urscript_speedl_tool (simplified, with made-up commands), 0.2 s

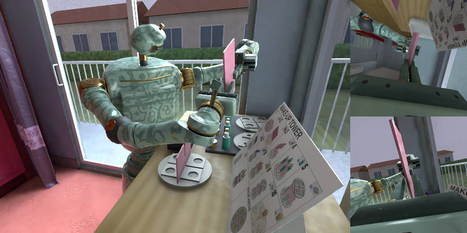R 158 130 583, 48 -34 81, 86 0 -51, 23. L 196 108 645, -48 34 -81, 86 0 -51, 4. Base. Camera 469, -1 37 93, 100 4 0

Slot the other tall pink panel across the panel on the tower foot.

right: speedl(in_tool([0.000, 0.001, 0.003, 0.00, 0.00, 0.00]), a=5)
right: rq_move(254)
left: speedl(in_tool([0.000, 0.000, 0.000, 0.00, 0.00, 0.00]), a=5)
left: rq_move(255)
set_base([0.000, 0.000, 0.00])
